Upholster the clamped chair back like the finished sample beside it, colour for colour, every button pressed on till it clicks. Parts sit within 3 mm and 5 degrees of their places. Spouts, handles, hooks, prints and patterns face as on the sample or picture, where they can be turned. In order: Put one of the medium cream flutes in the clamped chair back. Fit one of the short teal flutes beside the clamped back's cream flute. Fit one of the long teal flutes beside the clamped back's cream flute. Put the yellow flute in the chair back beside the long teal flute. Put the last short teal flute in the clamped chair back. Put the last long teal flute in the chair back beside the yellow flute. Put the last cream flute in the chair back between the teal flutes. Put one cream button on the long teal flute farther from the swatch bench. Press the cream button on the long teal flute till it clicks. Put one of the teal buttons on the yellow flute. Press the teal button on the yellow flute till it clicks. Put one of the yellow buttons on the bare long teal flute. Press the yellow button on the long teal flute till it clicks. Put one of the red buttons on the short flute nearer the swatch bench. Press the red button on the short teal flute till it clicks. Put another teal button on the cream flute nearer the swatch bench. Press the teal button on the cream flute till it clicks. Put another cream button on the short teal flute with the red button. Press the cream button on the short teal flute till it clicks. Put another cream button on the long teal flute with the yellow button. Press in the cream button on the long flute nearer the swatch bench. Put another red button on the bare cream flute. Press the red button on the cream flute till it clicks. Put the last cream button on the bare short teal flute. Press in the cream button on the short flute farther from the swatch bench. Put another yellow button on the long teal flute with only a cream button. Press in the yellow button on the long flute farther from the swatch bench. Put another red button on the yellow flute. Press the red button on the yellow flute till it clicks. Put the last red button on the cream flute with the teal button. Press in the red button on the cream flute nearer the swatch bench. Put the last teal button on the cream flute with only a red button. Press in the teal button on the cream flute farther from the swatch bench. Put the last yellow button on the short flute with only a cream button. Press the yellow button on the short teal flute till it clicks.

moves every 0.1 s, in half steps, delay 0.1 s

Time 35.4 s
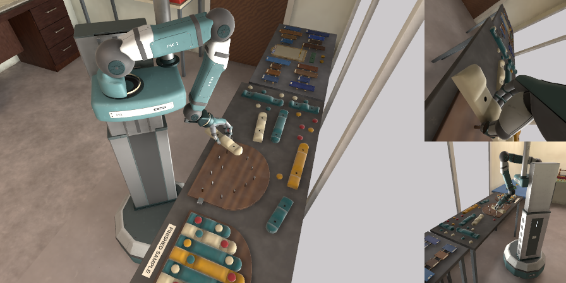C548 R515731460532591473567498574040t514519624i521574625m504575625e505597460

B562505571
B558504565
B553504558
R500500500 B546503553
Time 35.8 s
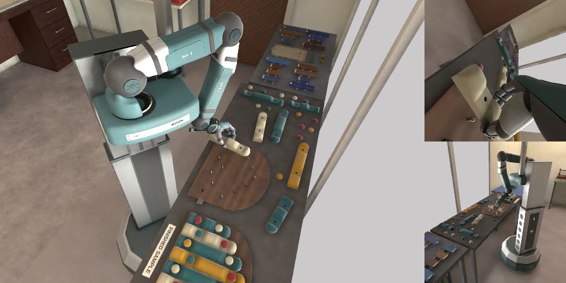C548 R521731455537591480550498586040t514519624i521574625m504575625e511597453

B540503545
R500500500 B534502537
R499500498500500500500 B527502529
B519501521
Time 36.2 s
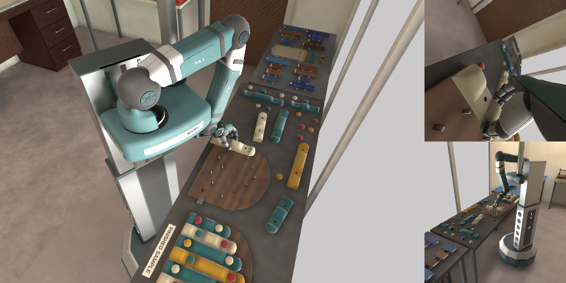C548 R525731453539591486538498592040t514519624i521574625m504575625e515597449

B511501512
R500500500
Ri500488498m501494498
R500498500
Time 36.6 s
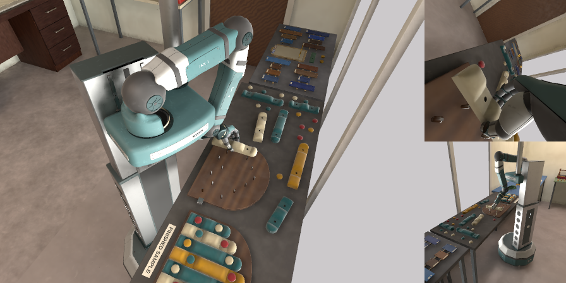C548 R526731452540591486536498593040t514519624i521574625m504575625e518597447

hold
hold
hold
hold
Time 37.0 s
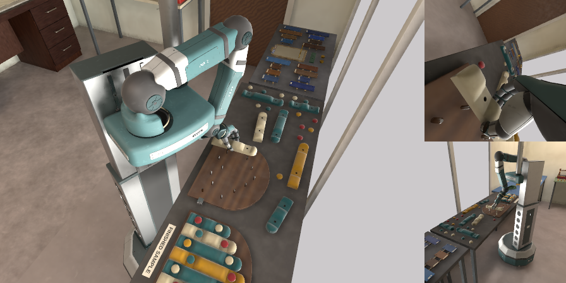C548 R526731452540591487535498593040t514519624i521575625m505575625e517597447

hold
R501500497500500500500 B500500500
R506506490502504499500
R511514482503506498500
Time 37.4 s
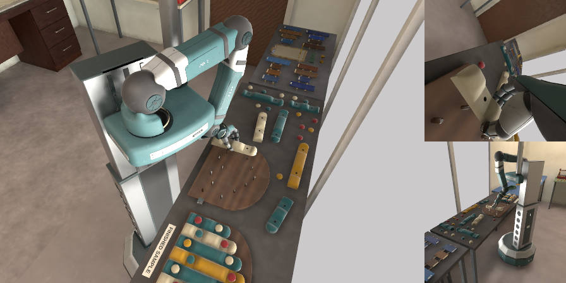C548 R526731452540591487536498593040t514519624i521575625m505575625e517597447

R508520486
R505522493502502499500
R501520497
R500514500500500500500
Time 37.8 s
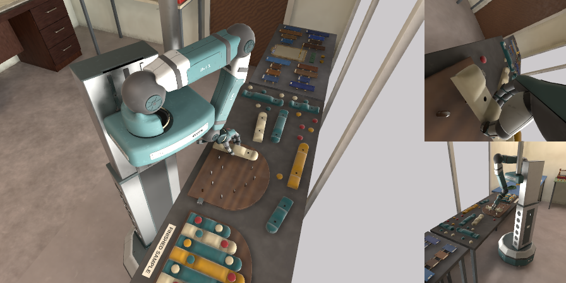C548 R528736449540590486539497592040t514519624i521575625m505575625e520603446

R499512498t502515497i499489498m500495499
R499514498t501512497i499491498m500496499
R500518500
R500520500t501514497
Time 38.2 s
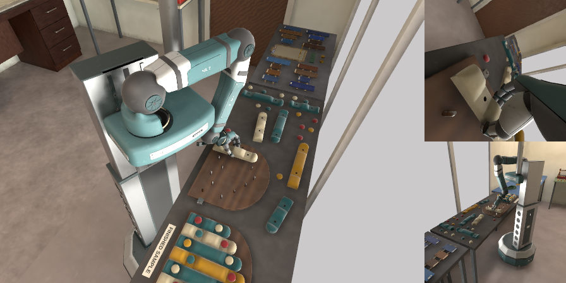C548 R528739449540590486539497592041t515519624i521574625m504574625e520606446

R500518500t502516497i500490498m500495499
R500516500t502518497i500488498
Rt502519497m500494499
hold
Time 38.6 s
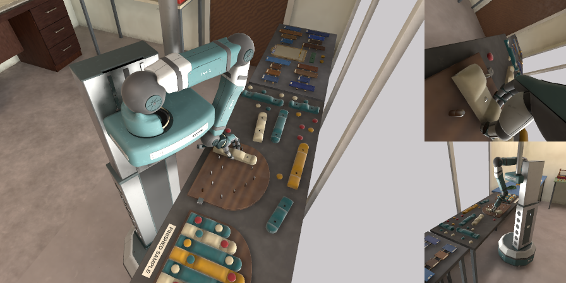C548 R528743449540590486539497592040t515519624i521574625m504574625e520610446

R500500500
Rt501515497i499489498m500495499
Rt501509498i499493499m500497499
Rt500503500i500498500m500499500
Rt500499500i500501500m500501500
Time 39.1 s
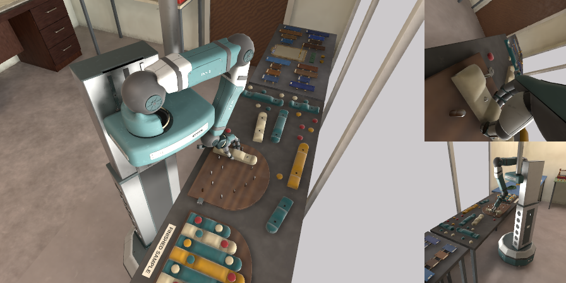C548 R528743450540590486539497592041t515518624i521574625m504574625e520611446

Rt500497500i500503500m500503500
Rt500497500i500504500m500504500
hold
hold
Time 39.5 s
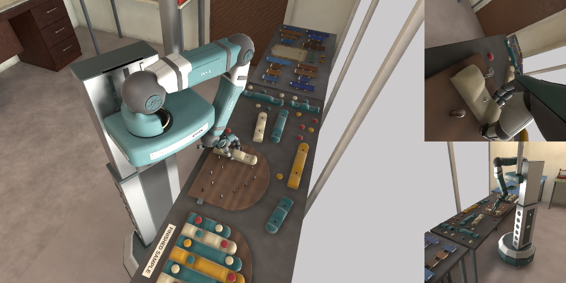C548 R528743450540590486539497592048t514515624i521578625m504578625e520611446

hold
R499498498t501500500
R499488498
R500476500t501496500i500504500m500504500
R500462500t500496500
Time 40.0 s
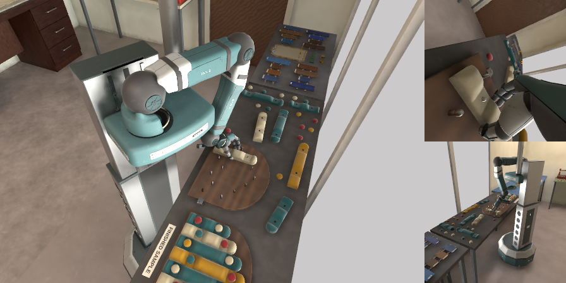C548 R528741449540590486539497592050t515514624i521579625m504579625e520610446

R500454500
R500458500
R499470498
R499484498
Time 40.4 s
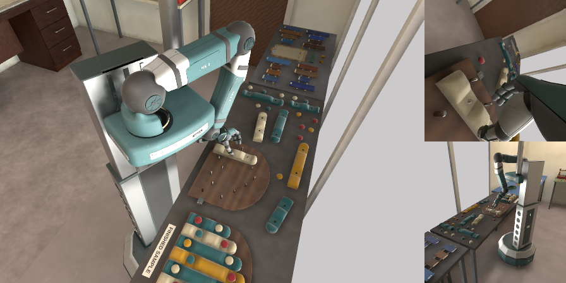C548 R528732449540590486539497592057t515511624i521583625m504582625e520601446

hold
hold
hold
R500500500 B498500500
B491500499
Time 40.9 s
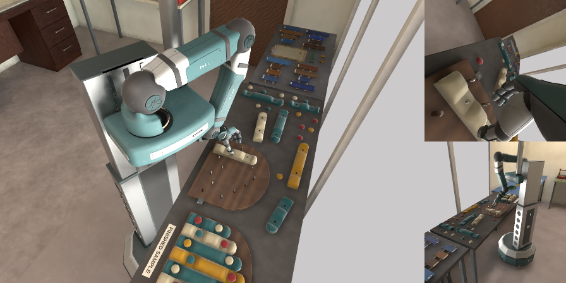C548 R528731449540590486539497592057t515511624i521583625m504582625e519598445

B481500498
B471500498
B462500498
B454500497
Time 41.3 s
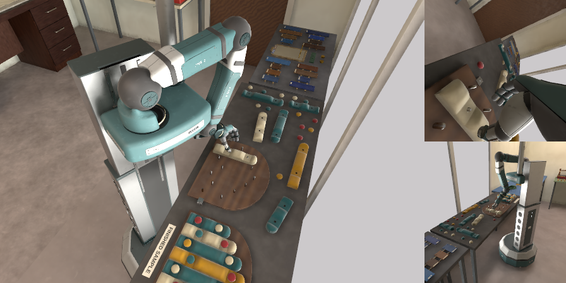C548 R524731454540591486540497592057t515511624i521583625m504582625e515598450

B447500496
B441500494
B437500492
B434500492
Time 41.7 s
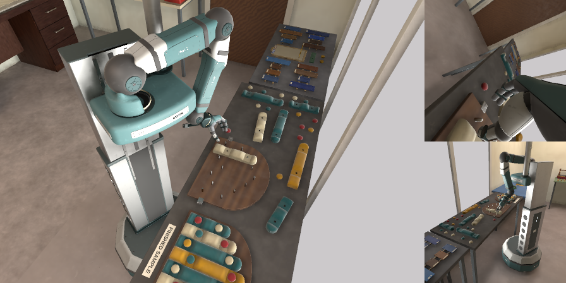C548 R510731471540591485541497591057t515511624i521583625m504582625e502598467

B432500491
B432500491
B433500491
B436500491
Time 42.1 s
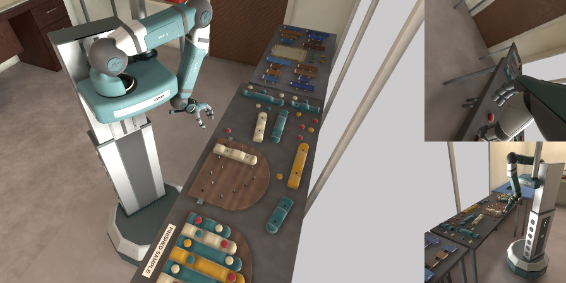C548 R493731492540590484543497590057t515511624i521583625m504582625e485598488

B441501491
B447500492
B454500495
B462500496
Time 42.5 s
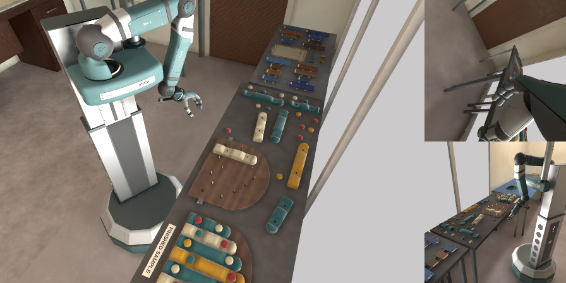C548 R479731511539590483546497589057t515511624i521583625m504582625e470598507

B471500496
B480500497
B490500498
B499500502
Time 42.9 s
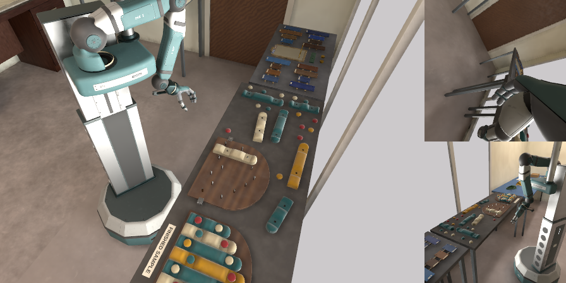C548 R471731521539590483546497589057t515511624i521583625m504582625e463598518

B509500510
B518500521
B527501533
B535501543
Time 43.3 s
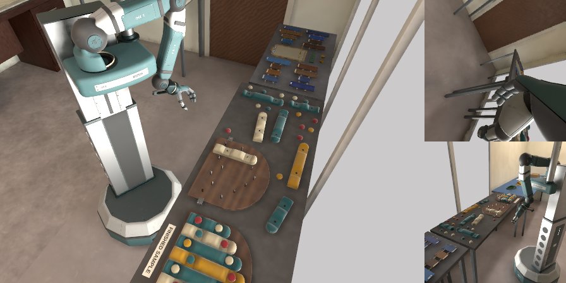C548 R472731521540590484544497590057t515511624i521583625m504582625e463598518

R500500500 B542502551
R500500500 B548503558
B554503565
B559504570
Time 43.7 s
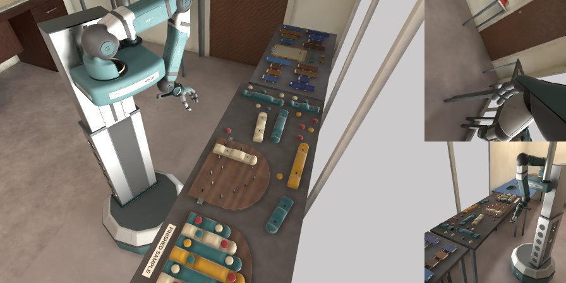C548 R476731521542590490529497596057t515511624i521583625m504582625e468598516

B562504575
B563505577
B564505578
B564505577
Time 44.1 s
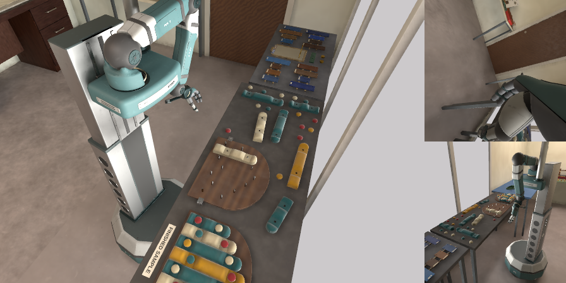C548 R483731520543591500507497600057t515511624i521583625m504582625e476598514

B562504574
B558504570
B554504566
B549503559
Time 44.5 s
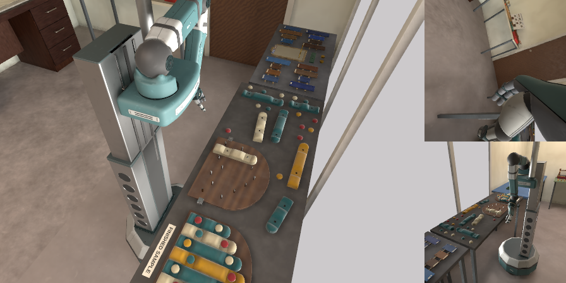C548 R490731521541591510484497599057t515511624i521583625m504582625e485598514

B543503550
B535502542
B527502532
B518501521
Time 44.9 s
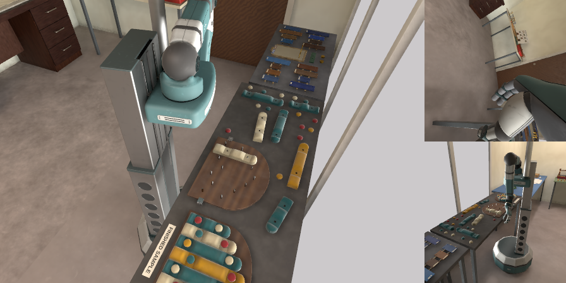C548 R495731523539591516468497595057t515511624i521583625m504582625e491598515

R500500500 B510501511
hold
hold
hold
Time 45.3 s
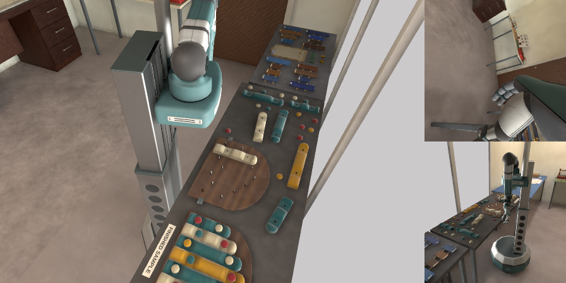C548 R497731524539591518465497593057t515511624i521583625m504582625e493598515

hold
hold
hold
hold
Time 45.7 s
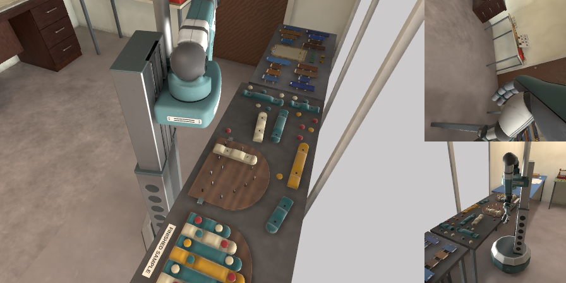C548 R496731524539590518464497593057t515511624i521583625m504582625e493598515

hold
hold
R520498502500506500500 B500500500
R544498505500512500500
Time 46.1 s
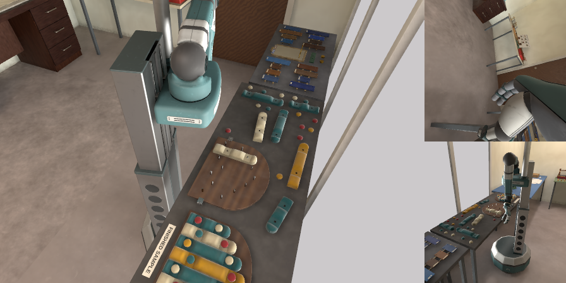C548 R496731524539590518465497594057t515511624i521583625m504582625e493598515

R577498509502520499500
R604496512501528497500
R623496513501530497500
R631496512501532497500
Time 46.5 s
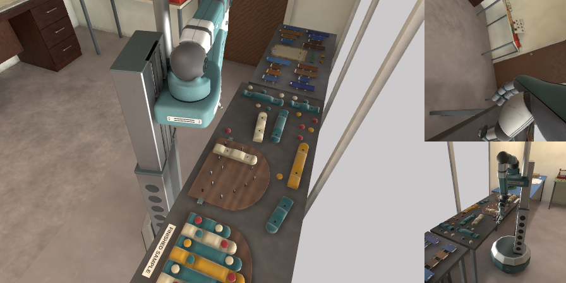C548 R514731526542590511481497598057t515511624i521583625m504582625e505597513

R635496510501530497500
R635496510501528497500
R635496510501526497500
R635498510500524496500
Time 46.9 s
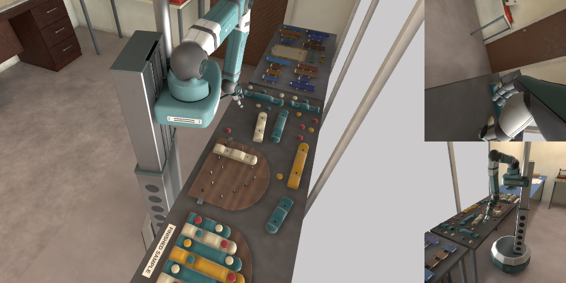C548 R543730529545589502503496600057t515511624i521583625m504582625e523594504

R634498513498520497500
R634498513498520497500
R632500514501518497500
R631502515500516496500
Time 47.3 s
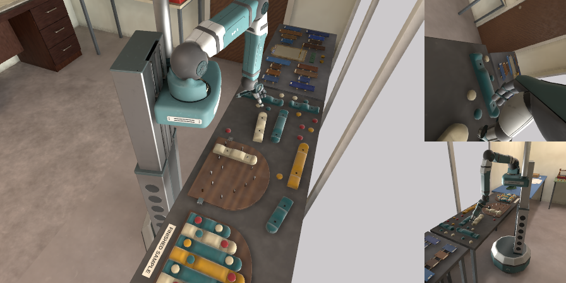C548 R572730532546589494519497598057t515511624i521583625m504582625e535595496

R632502517500514496500
R631500519500512496500
R630502522500510496500
R630504522500510496500
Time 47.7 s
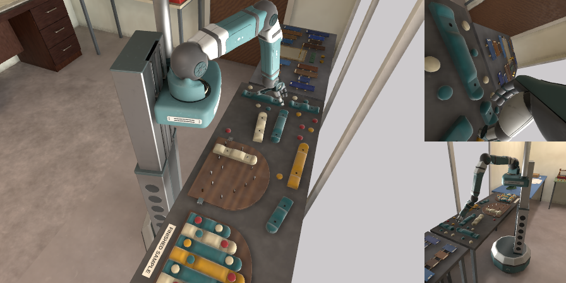C548 R601730535547587489528497596057t515511624i521583625m504582625e544601489

R621506523501508497500
R609506521501508497500
R580504514
R548502512501502497500
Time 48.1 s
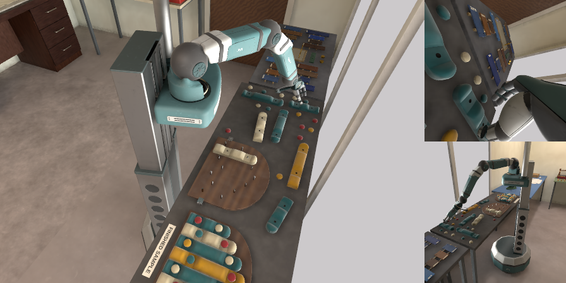C548 R627731539548587486535496594057t515511624i521583625m504582625e549616485

R523502508
hold
hold
hold
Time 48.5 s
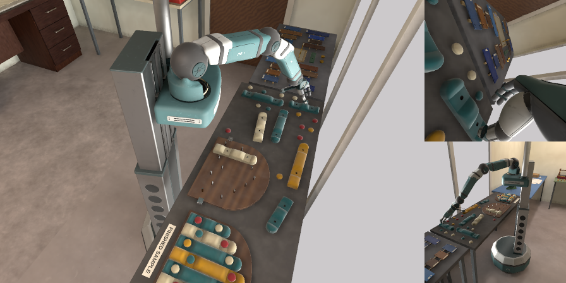C548 R631732541548586486535496594057t515511624i521583625m504582625e550622483

hold
R500516500
R500534500
R499546498
R499548498
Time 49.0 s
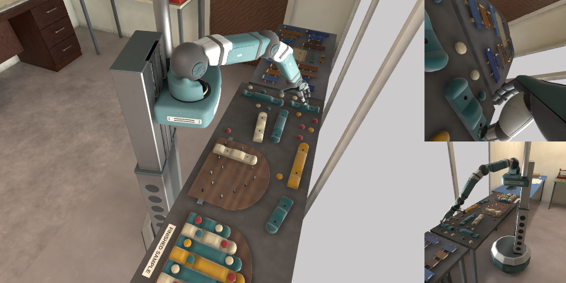C548 R631735541548586486535496594057t515511624i521583625m504582625e549626483

R500542500500500500500
R498530501t500507500i500494500m500494500
R498518501t500513500i500488500m500488500
Ri500488500m500488500
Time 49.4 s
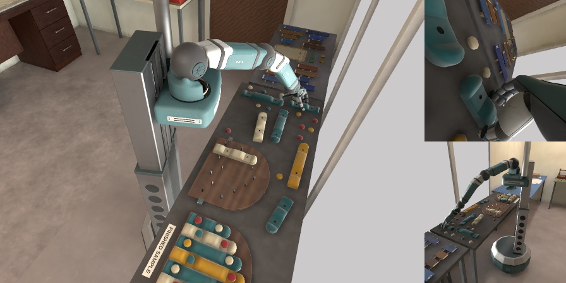C548 R631744541548586485535496594055t515512624i521582626m504581625e547637481

R500502500t500501500i500499500m500499500
R500502500t501507499i500497499m500501500
Rt502515497i499492498m500499499
R500500500t502518496i499489497m500496498
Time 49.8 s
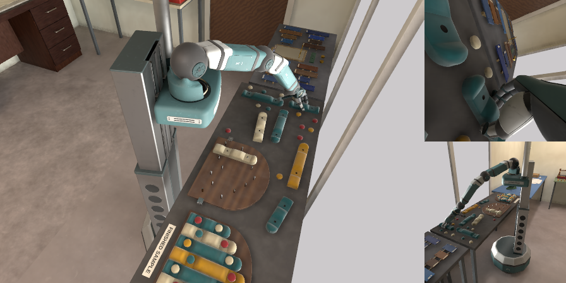C548 R631745541548586486535496594042t515518625i521576626m504575625e547639481

Rt502516497i499489498
Rt502518496i500486497m500493498
Rm500493499
hold
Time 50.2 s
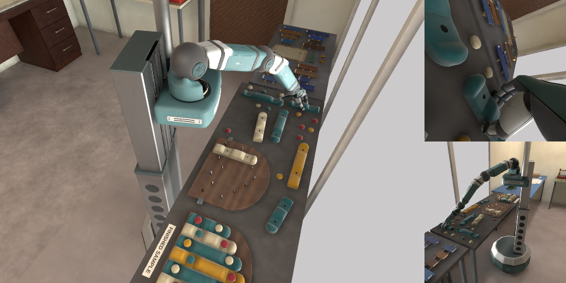C548 R631745541548586486535496594039t514520624i521575625m504574625e547639481

R500498500
R500484500
R498464501
R493436500502502503500
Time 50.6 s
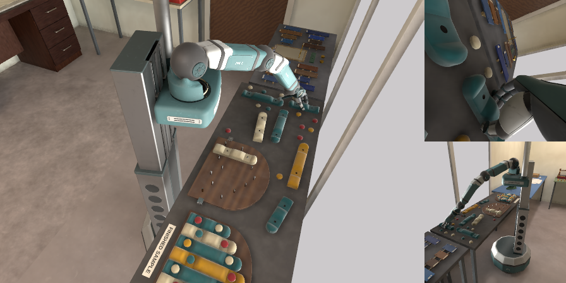C548 R631744541548586486535496594039t515520624i522575625m504573625e547637482

R479416500503506510500
R445422501506516527500
R411440502509526541500
R394456503509534548500
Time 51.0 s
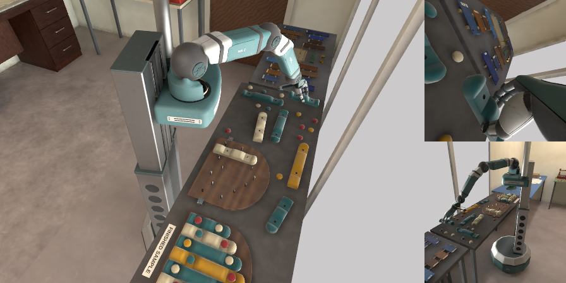C548 R625729541540591486541497591039t515520624i522575625m504573625e549615485

R388466502507538549500
R386474498505540548500
R385480497500542548500
R384482495496544546500
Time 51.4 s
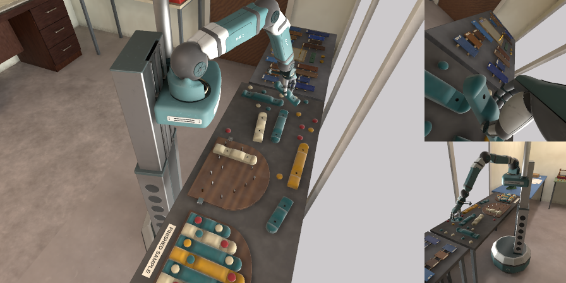C548 R600722541503599486562509578039t515520624i522575625m504573625e544596488

R386484494494546542500
R388488490491548540500
R389492487485550538500
R393494485483550535500
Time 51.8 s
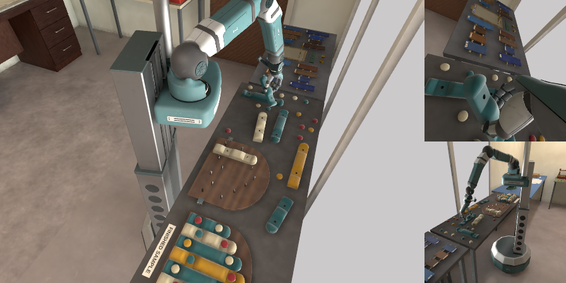C548 R574718539467594488578534553039t515520624i522575625m504573625e537586491

R394496484478550531500
R397500481476552527500
R401502476472552523500
R404502474470550520500
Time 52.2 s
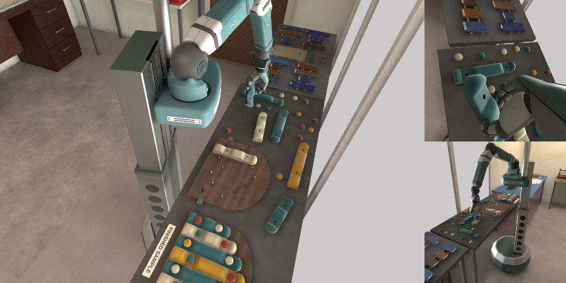C548 R551717536443582494581557515039t515520624i522575625m504573625e530582495

R410504471467550514500
R415508468465550511500
R418510466462548506500
R425512465460546502500
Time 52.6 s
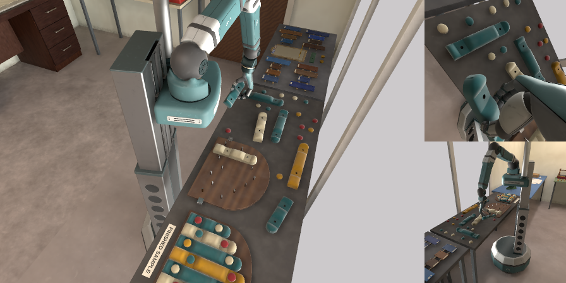C548 R530718530433574499571564471039t515520624i522575625m504573625e523582500

R430514462459544496500
R433516460458542492500
R438518460456540488500
R444522458455538482500
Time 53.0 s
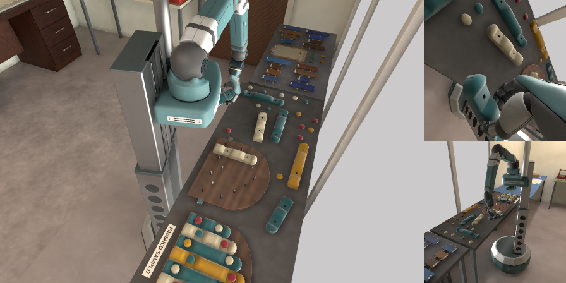C548 R514721522434576499555548432039t515520624i522575625m504573625e515585505

R449524460456536479500
R456526463458532475500
R463528468464526477500
R474522475473516481500
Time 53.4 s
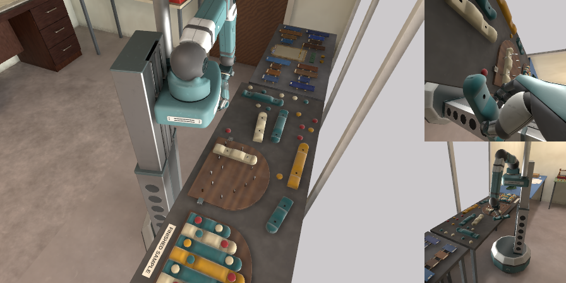C548 R503726513446583490538513408039t515520624i522575625m504573625e507595511

R484514484483510487500
R493506492493504495500
hold
R502500499500500500500
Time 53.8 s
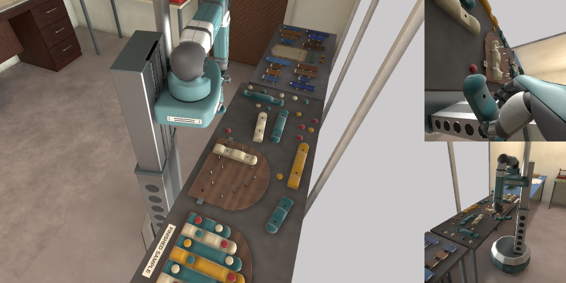C548 R499730509453586482530496405039t515520624i522575625m504573625e504601514

hold
B499500499
B493500491
B481500476
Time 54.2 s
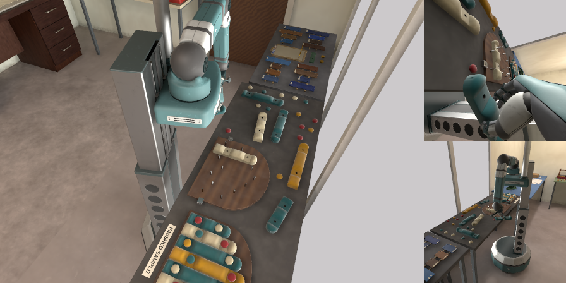C548 R499730509453586482530496405039t515520624i522575625m504573625e504601514

B467501460
R497498499 B456502447
B449503438
B446503434
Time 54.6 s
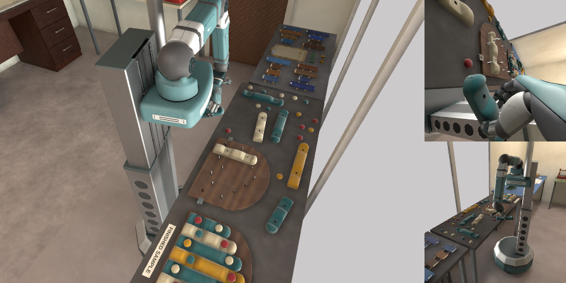C548 R495730507451586487519496402039t515520624i522575625m504573625e500601511

B447503435
B452503440
B460502450
B471501465
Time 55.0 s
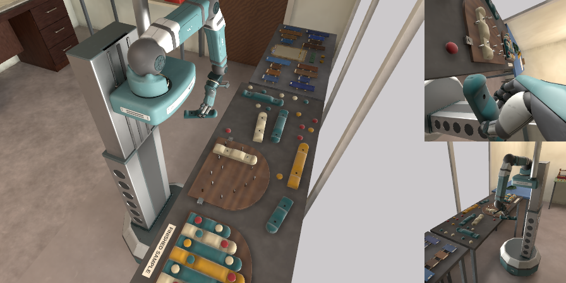C548 R487730505450586497499496400039t515520624i522575625m504573625e492601508

B484501482
R502500499 B499500490
R502500499 B514500483
B527500464
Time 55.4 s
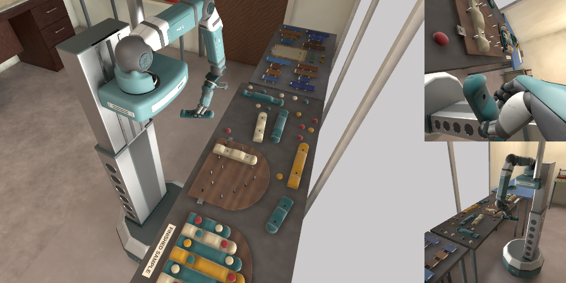C548 R483730505450586501492496400039t515520624i522575625m504573625e489601507

B538498447
R506500494 B546497436
R504500495500502500500 B549497435
B546497439
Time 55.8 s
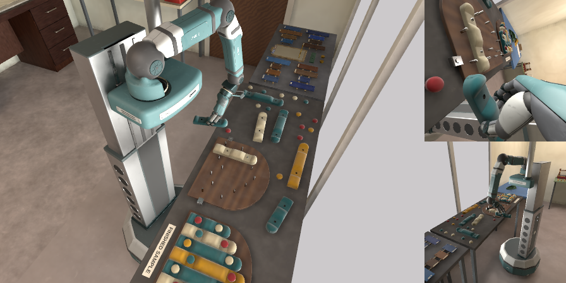C548 R504730488450586508479496402039t515520624i522575625m504573625e510601490

R497498499500500500500 B540498447
B530499461
B516499479
R496500505
